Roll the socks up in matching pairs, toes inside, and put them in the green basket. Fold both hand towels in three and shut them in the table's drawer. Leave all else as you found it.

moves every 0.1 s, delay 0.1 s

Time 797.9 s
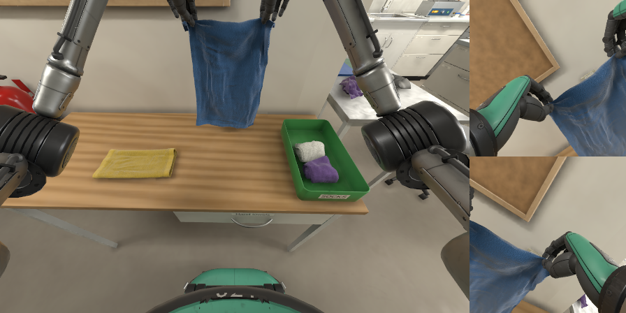C549 R522520391488584553500447585000t516543622i520559626m504557625r488552621l472554609e573546296 L471521391520585550485553416002t515459623i519441627m504442626r487449622l473448609e420546293 E500543

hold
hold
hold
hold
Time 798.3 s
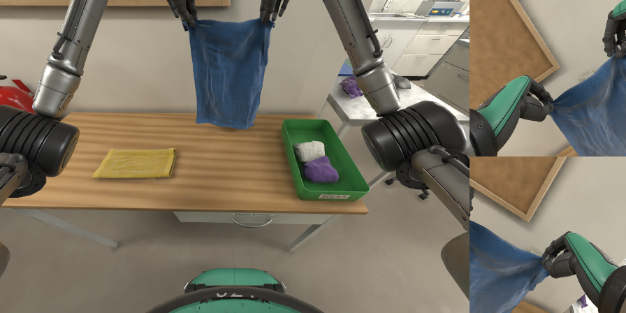C549 R522520391488584553500447585000t516543622i520559626m504557625r488552621l472554609e573546296 L471521391520585550485553416002t515459623i519441627m504442626r487449622l473448609e420546293 E500543

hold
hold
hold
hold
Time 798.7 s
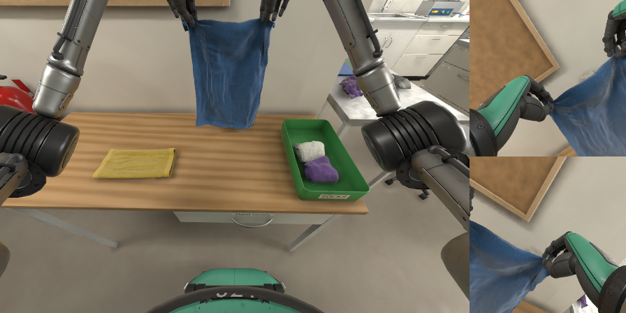C549 R522520391488584553500447585000t516543622i520559626m504557625r488552621l472554609e573546296 L471521391520585550485553416002t515459623i519441627m504442626r487449622l473448609e420546293 E500543

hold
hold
R500500512502500500500 L500500513502500500500
R501501525504500500500 L499500526504500499500
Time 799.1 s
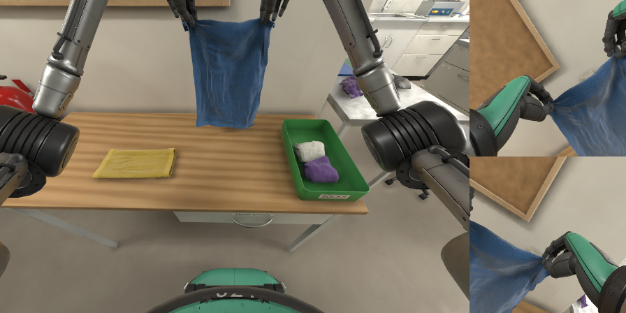C549 R522520392488584553500447585000t516543622i520559626m504557625r488552621l472554609e573546296 L471520392520584550485553416002t515459623i519441627m504442626r487449622l473448609e420546293 E500543

R501503531506500500500 L499503532506501499500
R502506528507501500500 L499506528507501499500
R501513513 L499512513505500499500
R501520496 L499518496e491514495
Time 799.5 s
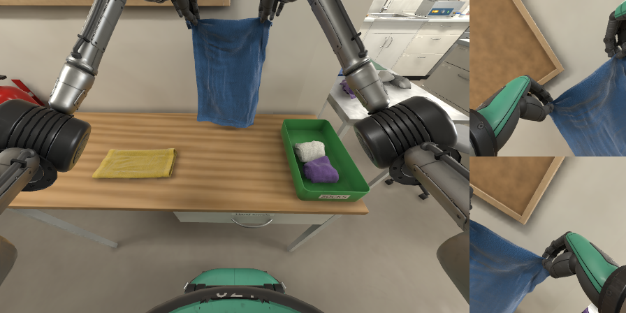C549 R522522403489580559501441580000t516543622i520560626m504557625r488552621l472554609e569545297 L471523404521580556485559421002t515458623i519441627m504442626r487449622l473448609e424545295 E500543

R500525484499500500500e515520493 L500524483499500500500e484519490
R500528477497500500500 L500528477497500501500
R500526473496500500500 L500527474496500501500
R500522472495500500500 L500523471495500501500
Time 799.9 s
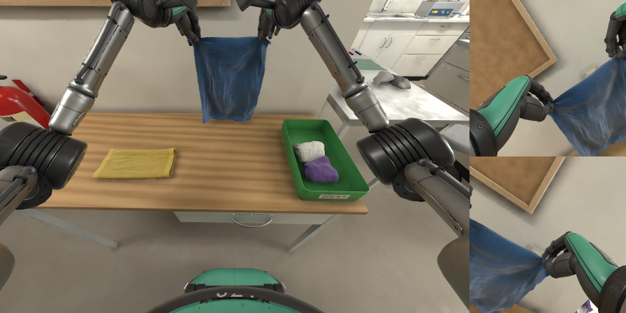C549 R522534397489581558501442582000t516543622i520559626m504557625r488552621l472554609e574553295 L471534397520581554485558420002t515458623i519441627m504442626r487449622l473448609e419553292 E500543

R499519470494500500500 L500520469494500501500
R499518468494500500500 L500519468494500501500
R500519469494500500500 L500519469494500501500
R500520470493500500500 L500520470493500501500
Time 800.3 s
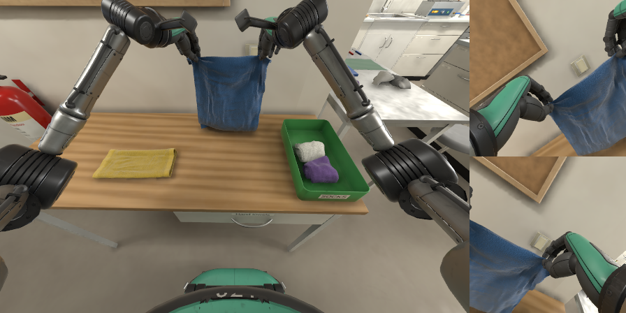C549 R522542383489585551501448586000t516543622i520559626m504557625r488552621l472554609e580561290 L471543384519585548484551416002t515459623i519441627m504442626r487449622l473448609e412560286 E500543

R500521472493500500500 L500522472493500501500
R499522473493499500500e511510491 L500523473493500501500
R499523473492499500500e511509490 L500523473493501501500
R500523473492500500500 L500522473492501501500
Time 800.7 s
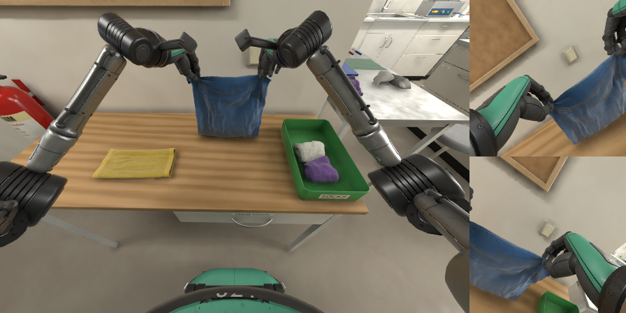C549 R522552371488590543501457590000t516543622i520559626m504557625r488552621l472554609e584567286 L471552372518590540484543411002t515459623i519441627m504442626r487449622l473448609e407564280 E500543

R500522473493500500500 L500522472492500501500
R499523473493500500500 L500523472493500502500
R500522473492500500500 L499522473493500502500i501519492e488503487
R500521472492500500500t502522490 L500521472492500501500
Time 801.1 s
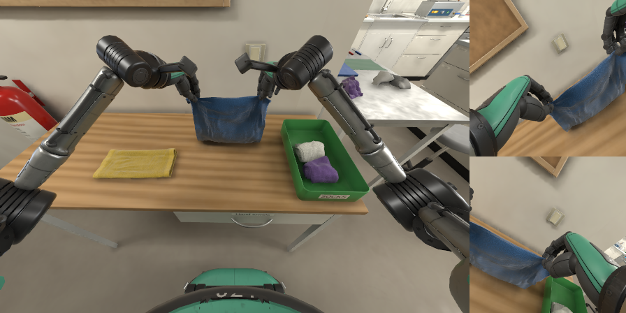C549 R522562359488593533501466594000t516543622i520559626m504557625r488552621l472554609e588572281 L470562359516594531482534407002t515459623i519442626m504442626r487449622l473448609e402568274 E500543

R499520471491500500500 L500520471491500501500
R499520471490500500500 L500519471491500502500t502474488
R500518471490500500500r500499500 L500518471490500502500
R500518471490500500500i499482493l500499500 L500518471490500502500
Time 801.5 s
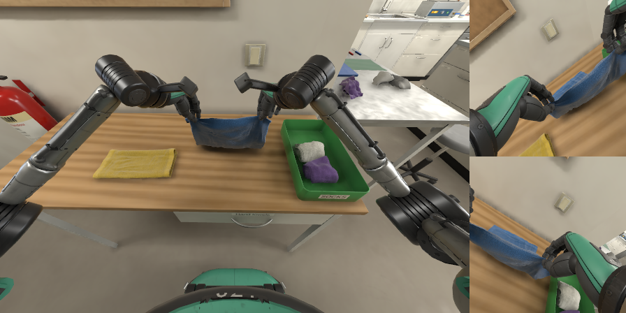C549 R522572346488597521501479598000t516543623i520559626m504557625r488552621l472554609e590576277 L470571347514597519482522404002t517460624i523443626m504442626r487450622l473448609e398569269 E500543

R500516473491500500500 L500516472490501502500
R499513475492500500500t503522489i500482493 L500513475491501502500
R499510480493500500500 L500510480493500501500
R500507486495500500500e503501498 L500507486496500501500
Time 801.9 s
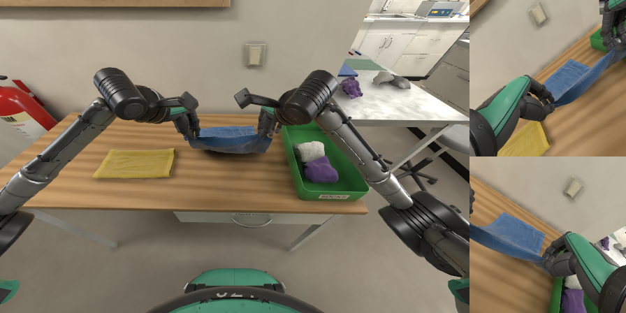C549 R521578334488599509502491600000t516543623i521559626m504557625r488551621l472553609e591579273 L470578335512599506481508402002t517460624i523443626m504442626r487450622l473448609e396570266 E500543

R500504493497500500500 L500504492
L500501498499500500500
L500499500499500500500
hold
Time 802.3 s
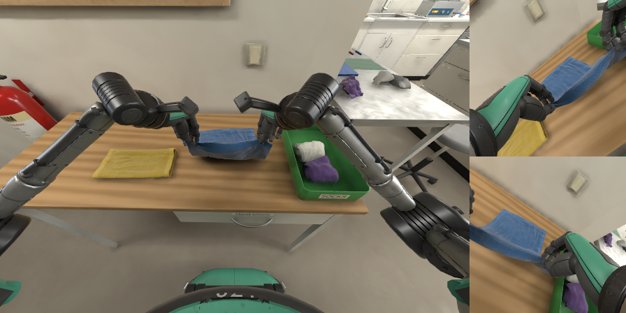C549 R521579331488599506502495600000t516543623i522559626m505557625r488551621l472553609e592579272 L470579332511599503482505402002t517460624i523443626m504442626r487450622l473448609e395570265 E500543

hold
hold
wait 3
R500500492498499500500 L500500495498500500500
R500500483496498500500 L500500489496500501500
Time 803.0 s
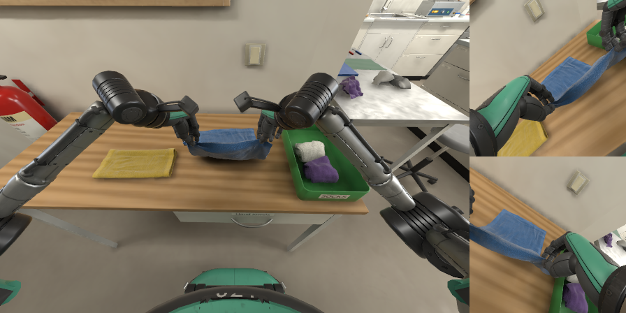C549 R521579331488599505501495600000t516543623i522559626m505557625r488551621l472553609e592579272 L470579332511599503481505402002t517460624i523443626m504442626r487450622l473448609e395570265 E500543

R500501477494498500500 L500500485495500501500
R500501474493498500500 L500501482493500501500
R500502478492497500500e505496499 L500503485492500502500
R500504484492497500500e509490502 L500503489493500502500
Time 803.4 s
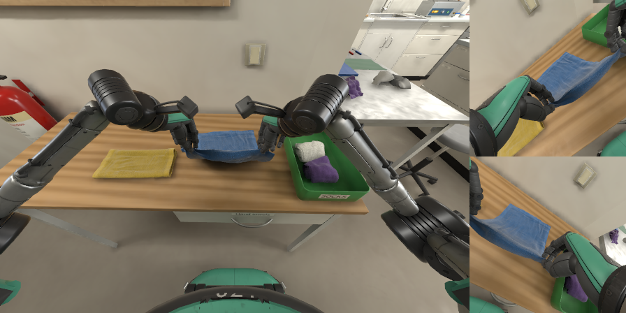C549 R521580321488599496498504600000t516543623i522559626m505557625r488551621l472553609e592581271 L470580325510599494482496402002t517460624i523443626m504443626r487450622l473448609e395570265 E500543

R500507492493498500500e509491502 L501506494494500501500
R500510498495499500500e506494501 L500509498494500501500i497517493
R500514502496500500500e507494499 L500515500495500501500
R500520502496500500500e506498496 L500520500496500501500
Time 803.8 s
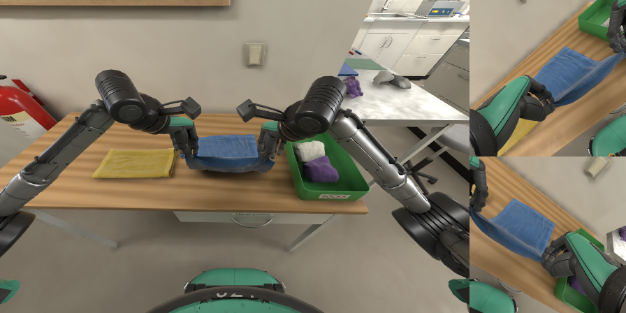C549 R521583318488598487495513599000t516543623i522559626m505556625r488551621l472553609e596577271 L470583322508599485482487403002t516461624i523444626m504443625r487450622l473448609e396570266 E500543

R501523503496500500500 L500523500497500501500r500501500
R501523504497500500500 L500523500497500500500
R500519505498500500500 L500519500498500500500
R500515504498500500500 L500514500498500500500
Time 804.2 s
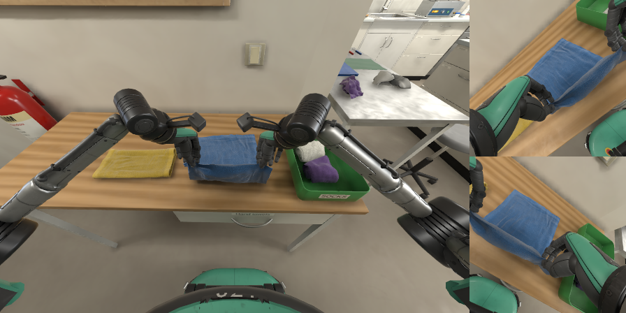C549 R521593319488598482496518598000t516543623i522559626m505556625r488551621l472553609e598578269 L470593322507598480482482403002t516461624i522444626m504443625r487450622l473448609e396573264 E500543

R500508502 L500508500
hold
hold
hold
hold
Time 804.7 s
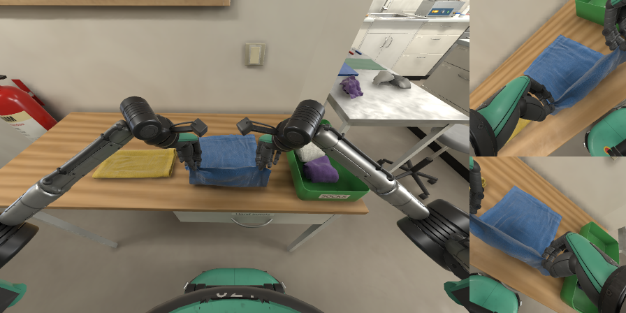C549 R521596320488597480496519598000t516543623i522559626m505556625r488551621l472553609e598579268 L470596322507597479482480404002t516461624i522444626m504443625r487450622l473448609e397574263 E500543

hold
L499499500
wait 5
R499501504501499500500 L500501503501500500500
R499503509503499500500 L499503507503499500500
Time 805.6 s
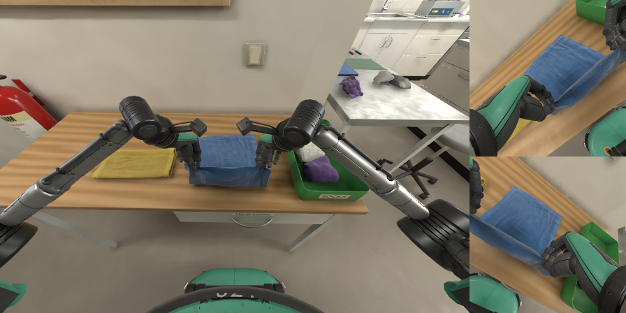C549 R521596320488597480496519598000t516543623i522559626m505556625r488551621l472553609e598579268 L470596322507597479482480404002t516461624i522444626m504443625r487450622l473448609e396574263 E500543

R498506514504499500500 L498506510504498500500
R497508518505499500500 L497508512505498499500
R497508519506498500500 L497509514506498499500
R497508518506498500500 L498509514506498499500
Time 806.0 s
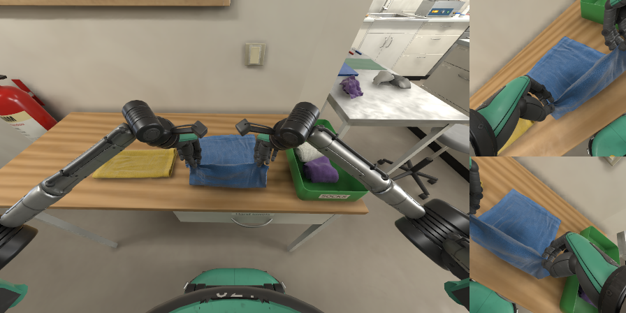C549 R520598326489598485494514599000t516543623i522559626m505556625r488551621l472553609e597579268 L469598327508598484484486402002t516461624i522444626m504443625r487450622l473448609e396574262 E500543

R498509518506499500500 L498509513506498499500
R498510518507499500500 L498509513506498499500e498500496
R498511517507499501500 L498510513507498499500
R498510517508499501500 L498511513508499499500
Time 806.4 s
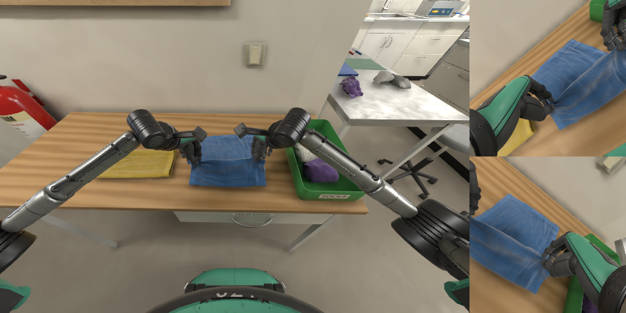C549 R519602334489599494492505600000t516543623i522559626m505556625r488551621l472553609e596580268 L468602333510599493487494401002t516460624i522443626m504443625r487450622l473448609e396575260 E500543

R498511517508500501500 L497512512508499499500
R498512516508500501500 L497512512508498499500
R498512514507499501500 L498511511507498499500
R498510513506499500500i498482493 L498510510506499500500
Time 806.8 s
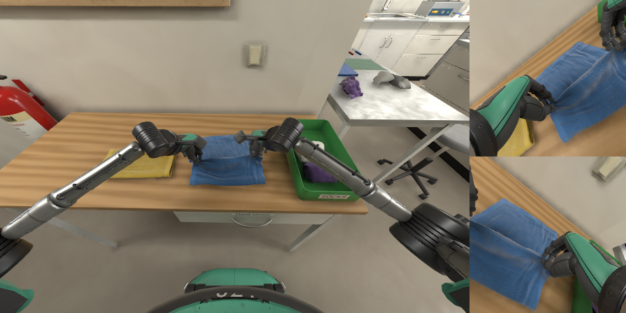C549 R518608342488599505491494599000t517543623i522559626m505556625r488551621l472553609e595582267 L467608339511599505489506401002t516460624i522443626m504443626r487450622l473448609e395577257 E500543

R499508510505500500500 L498508508505499500500m500510496
R499506507504500500500 L499505506504500499500
L500503503
Li497519492
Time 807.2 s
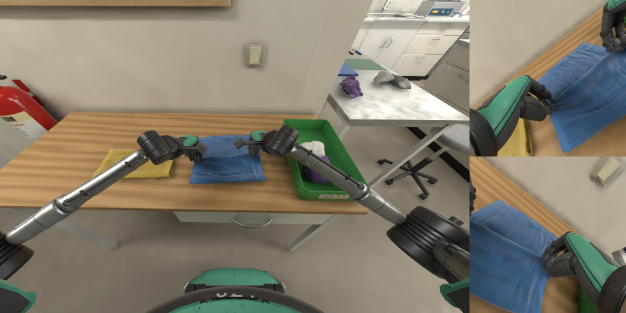C549 R518611347487598512490487599000t516543623i521559626m505556625r488551621l472553609e594583266 L467611343511599512490513401002t516460624i522443626m503442626r487450622l473448609e396579256 E500543

R501500500
Lt503473487
hold
hold
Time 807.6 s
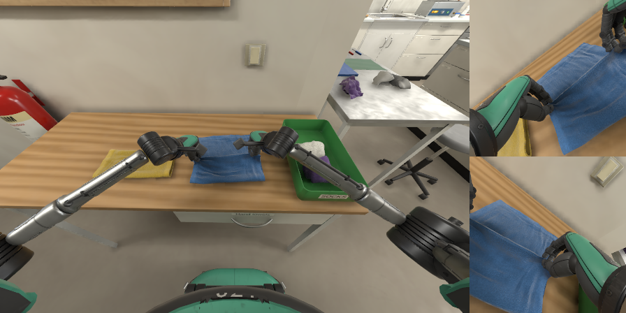C549 R518611347487598513490486599000t516543623i521559626m505556625r488551621l472553609e594583266 L467611343512599513490514401002t514460624i517443626m503443626r487450622l473448609e396579255 E500543

R500496497499500500500 L500496496499499500500
R501492493498500500500 L500492491498499501500
R501489488496500500500 L500488486496500501500
R502487484494500500500 L501487483495500501500
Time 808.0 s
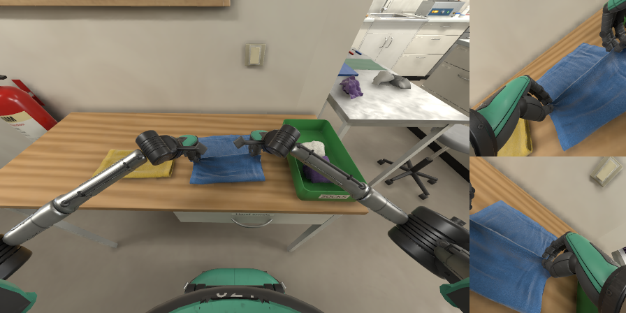C549 R518609345487599510490488599000t516543623i521559626m505556625r488551621l472553609e595583266 L467609341511599511490512401002t514460624i517443626m503443626r487450622l473448609e395578255 E500543

R502487483494501500500e506494502 L502487481494500500500
R502488482494501500500 L501488481494500500500
R502490481494500500500 L501490480494499501500
R502490481495500500500 L501491479494499501500
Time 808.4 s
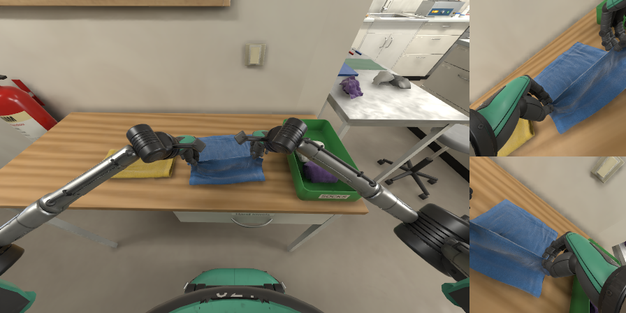C549 R519604337487599502491497600000t516543623i521559626m505556625r488551621l472553609e597581266 L467604332511599503491504401002t514460624i517443626m503443626r487450622l473448609e394576255 E500543

R502491478495500499500 L502491477494500501500
R502492476495500499500 L502492476495500500500
R501495482 L501494483
R500498492500500500500 L500498492501500500500
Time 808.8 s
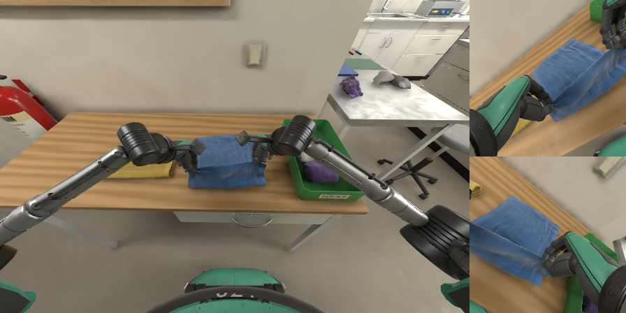C549 R520601328488599496491503600000t516543623i521559626m505556625r488551621l472553609e598580265 L468601322510599496491497400002t514460624i517443626m503443626r487450622l473448609e392575255 E500543

R500504505505500500500 L499504505505501500500
R499509516509499501500 L499509515509501499500
R498512521512499501500 L498512521511500499500
R499513522513500501500 L498513522513499499500e498502493
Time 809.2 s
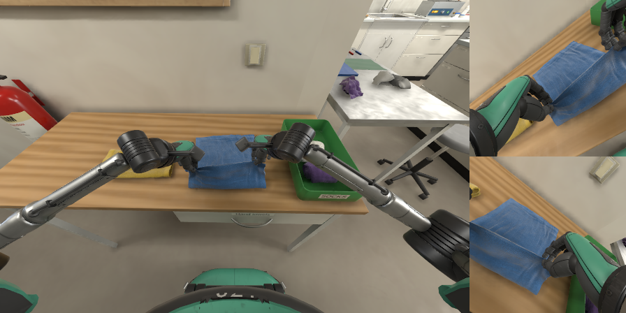C549 R519603331487599504490494599000t516543623i521559626m505556625r488551621l472553609e599581264 L468603326511599505491506401002t514460624i517443626m503443626r487450622l473448609e391575252 E500543

R499514519513500502500m500493497 L498514520514499498500e498503490
R499515517514500502500 L498515517514500498500
R499515513514500501500 L498515514514500499500
R499515511513500501500 L498515511513500499500
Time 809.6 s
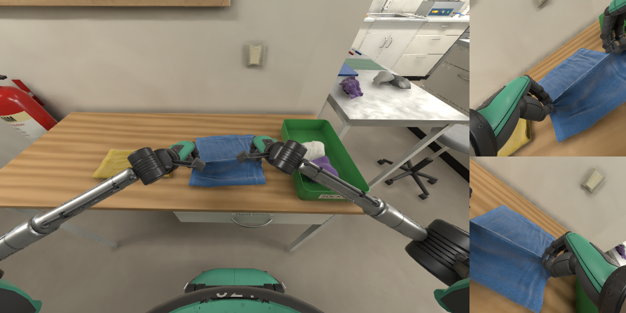C549 R518609340485596523491475596000t516543623i521559626m504556625r488551621l472553609e600583260 L467609335513596524491525404002t514459624i517442626m503442626r487450622l473448609e391577248 E500543

R499512508510500501500 L499512508510500499500
R500509505507500501500 L500509506507500499500l500501500
R500504503 L500504503
hold
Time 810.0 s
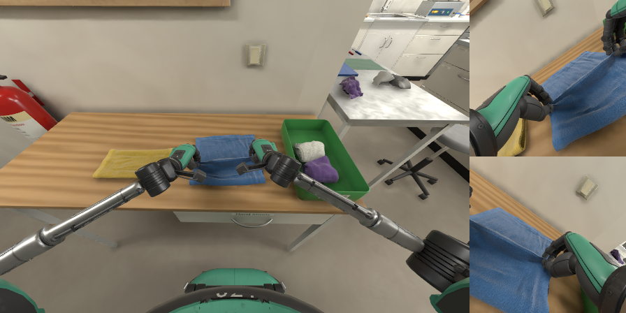C549 R518614344484592536491463592000t516543622i521560626m504557625r488551621l472553609e599586256 L467613339514592536492537408002t514459624i517442626m503442627r487450622l473449609e391580244 E500543

R500500500
L500500500
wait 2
R500502499 L500503499
R499505497500500499500e501499500 L500506498
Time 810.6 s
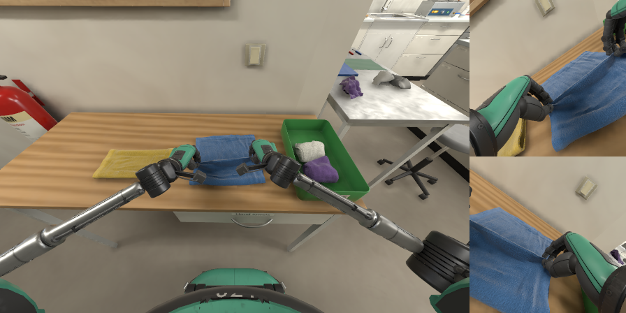C549 R518614344484592536492463592000t516543622i521560626m504557625r488551621l472553609e599587255 L467614339514592536492538408002t514459624i517442626m503442627r487450622l473449609e392580244 E500543

R499508495 L500508495500501500500
R500508494 L500508493
R500508491498500500500 L500508491499500500500
R500506490 L500506491498500500500
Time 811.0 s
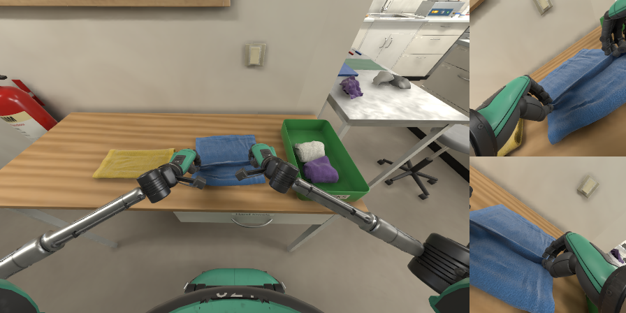C549 R518617342484592535491463592000t516543622i521560626m504557625r488551621l472553609e599587255 L467617337514592536491537408002t514459624i517442626m503442627r487450622l473449609e391580242 E500543

R500505492498500499500 L500505492497500500500
R500503494 L500503494
R500501497499500500500
L499501499
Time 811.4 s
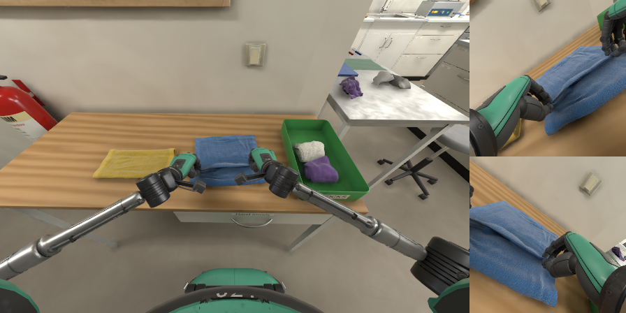C549 R518619338485593533491465593000t516543622i521560626m504557625r488551621l472553609e600587253 L467619333514593533491535407002t514459624i517442626m503442627r487450622l473449609e391580241 E500543

hold
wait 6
R499501501498500500500 L500501501498500501500
R499501502496500500500t502516493i500485495m500495498r500501500l500501500 L500501502496500501500t504480491i503516494m501508496r500499500l500498500
R499501503494500499500t500504498i500492497m500499499r500505500l500505500 L499502503494500501500t502493497i503508497m501503497r500495500l499494500
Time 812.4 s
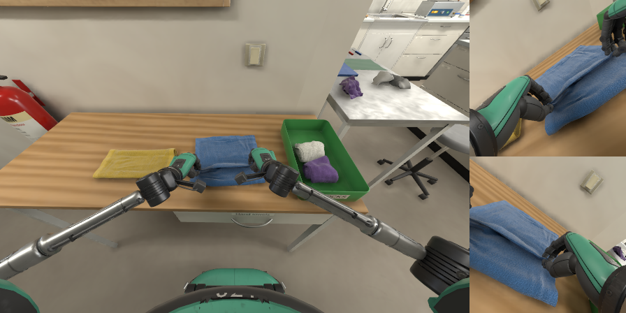C549 R518619339485594531491467594000t516543622i521560626m504557625r488551621l472553609e600587254 L467619334513594532491533406002t514459624i517442626m503442626r487450622l473449609e391580241 E500543

R499502504493500499500t499493501i500498499m500502500r500508500l500506500 L499503504493500501500t501503501i502502499m501501499r500493500l500493500
R499502505493500499500t499489502i499502499m500505501r500509500l500507500 L500502505493500501500t500508501i501497499m501497499r500489500l500492500
R499501505494500500500i500502500m500504501r500505500l500505500 L500502505493500501500t499506501i501499499m500499499r500495500
R499501505495500500500t499488502i500507500m500507501r500506500l500507500 L501502504494500501500t499510500i501494499m500494499r500493500l500492500
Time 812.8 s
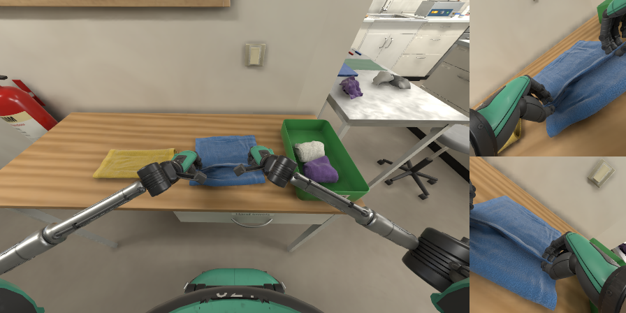C549 R517620340486597522491477597009t515536624i521559625m504560625r488560621l472560609e598587257 L466619335512597523490524403008t516464624i521441625m504440625r487441622l472441609e392580245 E500543

R500500504496500500500t499491501i500503500m500503500r500502500l500504500 L501501504495500500500t499507500i500496499m500497500r500498500l500496500
R500500503496500499500t499487501i500505500m500505500r500505500l500506500 L500501504496500500500t499512500i500491500m500494501r500494500l500493500
R500501504496500499500t499490500i500501500m500501499r500502500l500502500 L500501504496500500500i500496500m500497500l500496500
R500501504496500500500t500487500i500505500m500505500r500506500l500506500 L501501503496500501500t499513500i500495501m500495500r500494500l500494500
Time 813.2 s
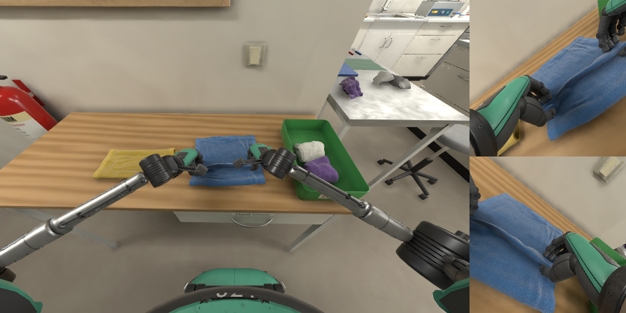C549 R517620341487598516490483598022t515528624i521565625m504565625r488565621l472567609e597586260 L467620336512598516490517402022t515471624i521434625m504435625r487435622l472433609e393580249 E500543

R500501503497500500500t500491500i500503500m500502500r500503500l500503500 L501501503497500501500t499511500l500496500
R500501503498500500500t500488500i500506500m500506500r500506500l500506500 L500501504498500500500t499512500i500496500m500495500r500495500l500495500
R500501504498500500500m500504500 L500501504498500500500t500511500i500496500m500495500r500495500l500495500
R500501504t500489500i500505500m500506500r500505500l500505500 L500501503t500511501i500496500m500495500r500495500l500495500
